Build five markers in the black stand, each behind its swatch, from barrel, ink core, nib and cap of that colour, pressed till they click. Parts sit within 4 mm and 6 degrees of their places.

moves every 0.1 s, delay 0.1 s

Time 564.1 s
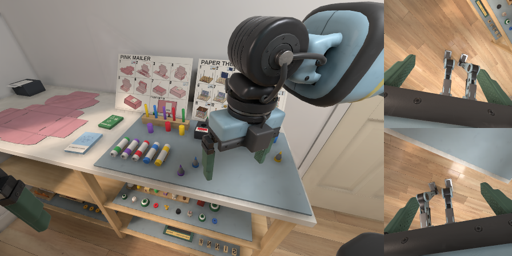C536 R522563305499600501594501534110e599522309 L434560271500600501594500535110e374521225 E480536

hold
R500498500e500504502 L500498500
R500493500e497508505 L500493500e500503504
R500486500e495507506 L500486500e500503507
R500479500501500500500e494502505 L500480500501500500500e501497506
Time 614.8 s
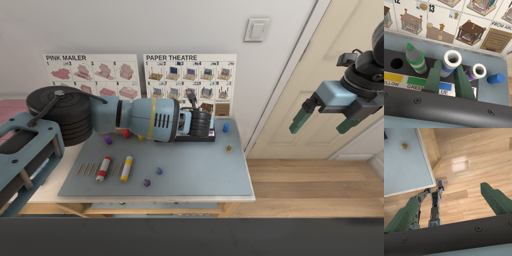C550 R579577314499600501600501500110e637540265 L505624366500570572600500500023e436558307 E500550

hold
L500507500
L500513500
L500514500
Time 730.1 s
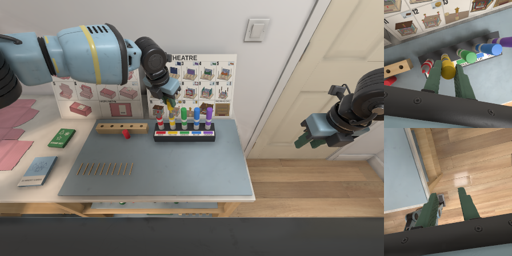C550 R584597317500598518600500500036e642548256 L480601367513597522587500450023e417531304 E500550

L499502500
L499505500
L499514500
L500521500
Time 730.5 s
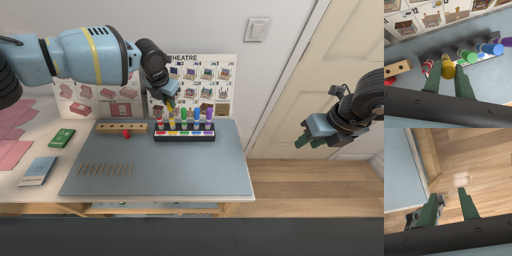C550 R584597317500598518600500500036e642548256 L479603367513597522587500450023e417532304 E500550

L500522500e503508502
L500518500
L501513500
L501512500
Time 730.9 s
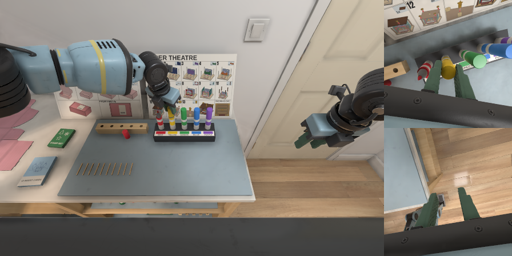C550 R584597317500598518600500500036e642548256 L479612367513597522587500450023e418535305 E500550

L501513501
L500516500
L499516499
L499514500
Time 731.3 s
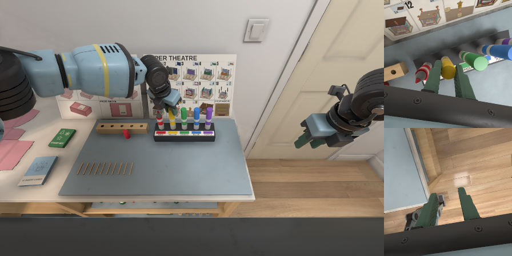C550 R584597317500598518600500500036e641548257 L480613368513596523587500450023e418537306 E500550

L499505499
L498496498
L498494498
L499494499
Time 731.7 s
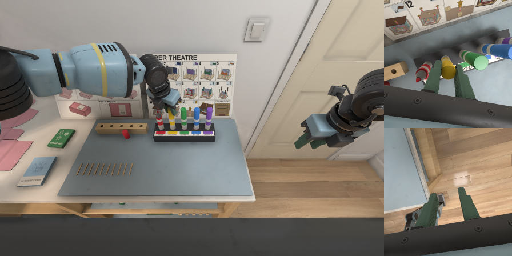C550 R584597316500598517600500500036e641548255 L479612367513597523587500450023e417537305 E500550

hold
hold
hold
L500503499
L500506499499500500513
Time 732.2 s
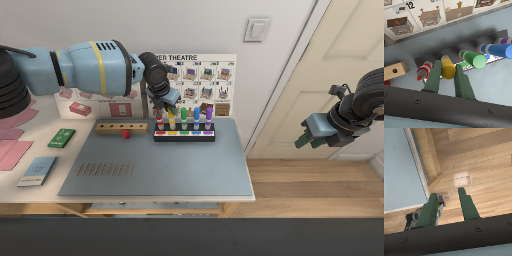C550 R584597317500598518600500500036e642548256 L479611367513596523587500450023e417536305 E500550

hold
hold
hold
L500497500
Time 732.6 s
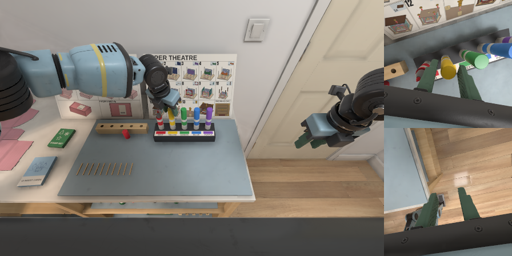C550 R584597317500598518600500500036e642548256 L479613367513597522587499450036e417537305 E500550

L499484500500499500500e500488499
L496469500501498500500
L482466499502494501500
L465475496503490500500
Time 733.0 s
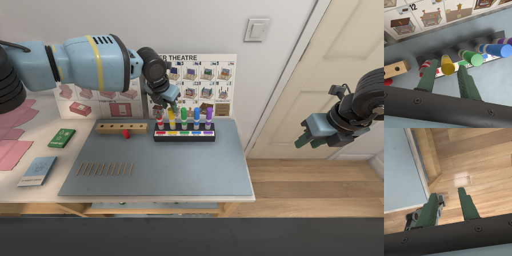C550 R584597317500598518600500500036e641548256 L479606367513596523587500451036e416532304 E500550

L453493495503488500500e463489484
L448511494503487500500e463498484
L449523494503488499500e465505484
L451529495504488499500
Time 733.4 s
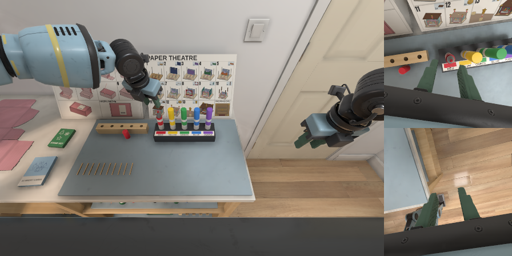C550 R584597317500598518600500500036e642548256 L461602365508595530594502467036e402528298 E500550

L453531495504488499500
L454535494504488499500
L457537496504488499500e478516486
L462538496504489498500e481522488
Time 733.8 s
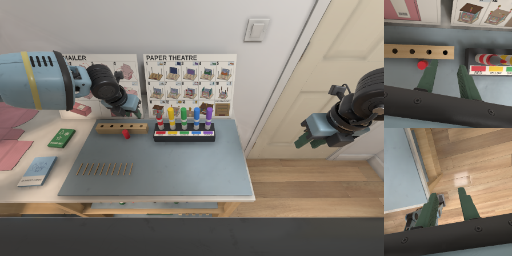C550 R584597317500598518600500500036e642548256 L440615363504593536599502484036e389534291 E500550

L470536497504490499500e484527489
L479530497503492499500
L490516500
hold
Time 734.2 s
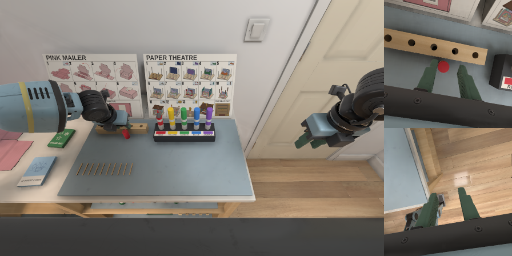C550 R584597317500598518600500500036e642548256 L427630361500591542600500499036e382543287 E500550

hold
hold
L501505499
L501510499
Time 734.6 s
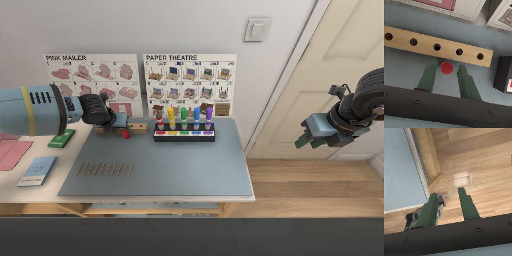C550 R584597317500598518600500500036e641548256 L426631361500591542600500500036e382544286 E500550

L501517500
L500520500
L500517500
L500510500
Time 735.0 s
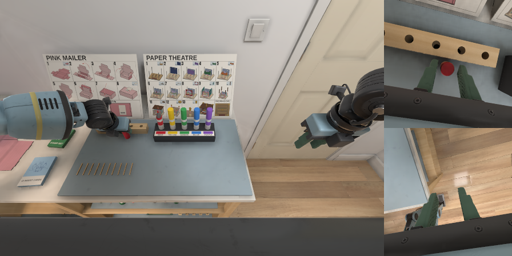C550 R584597317500598518600500500036e642548256 L426639361500591542600500500036e384549288 E500550

hold
L500501500
L500501500500500500464
hold
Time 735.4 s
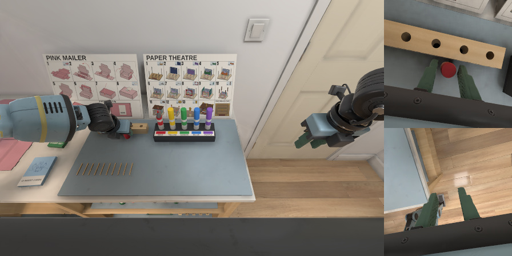C550 R584597317500598518600500500036e642548256 L426640361500591542600500500036e384549288 E500550

L500500500
hold
L500497500
L501486500500502500500
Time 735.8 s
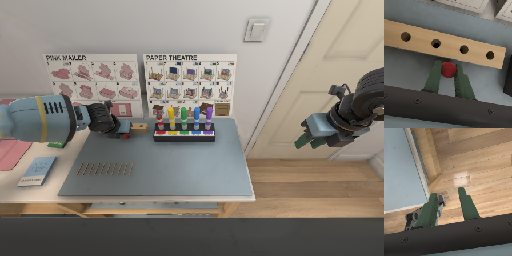C550 R584597317500598518600500500036e642548256 L426640361500591542600500500023e384549288 E500550

L502472500500504500500e494482496
L506460501500508500500e494476495
L511455501499510500500e495476495
L518454502499511500500e499477498
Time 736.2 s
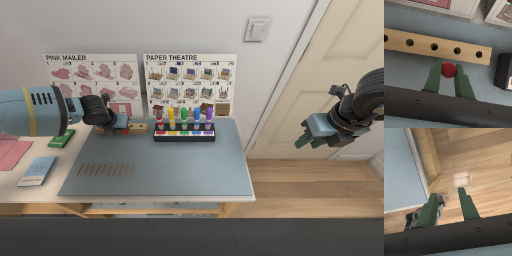C550 R584597317500598518600500500036e642548256 L427630361503591542600500493023e382543286 E500550

L523458503499512500500e504480502
L529460505500512500500
L534463506500512500500
L539469506500512500500
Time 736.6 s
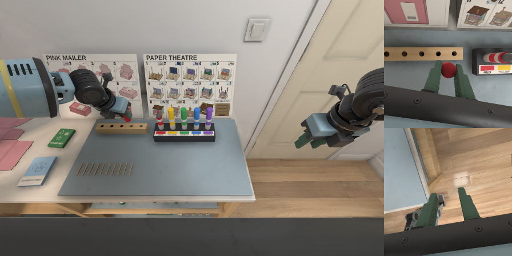C550 R584597317500598518600500500036e642548256 L437611362510591540597500476023e383534287 E500550

L543473507500512500500
L545480507500511500500e526490517
L545488507501511499500e527493517
L536500505501509499500
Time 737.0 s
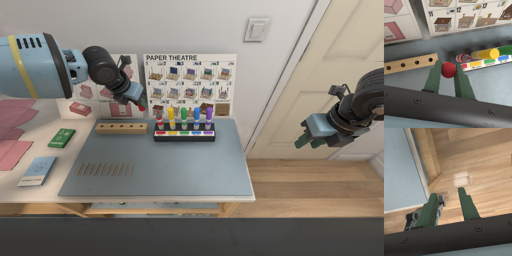C550 R584597317500598518600500500036e642548256 L455599365517591538591500460023e392530293 E500550

L525510503501507500500
L513509502
hold
hold
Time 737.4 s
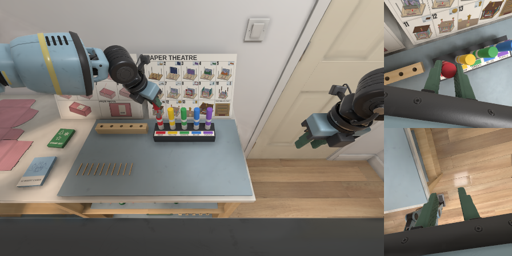C550 R584597316500598518600500500036e642548255 L466601367521591537587500450023e399531297 E500550

hold
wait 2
L500503499
L500506499
L500515499500501500500
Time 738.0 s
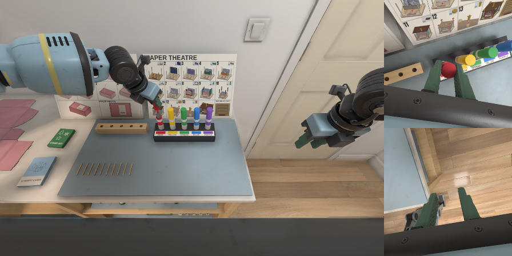C550 R584597317500598518600500500036e642548256 L466601367521591537587500450023e399531297 E500550

L500521500
L500522500
L500517501
L500514501
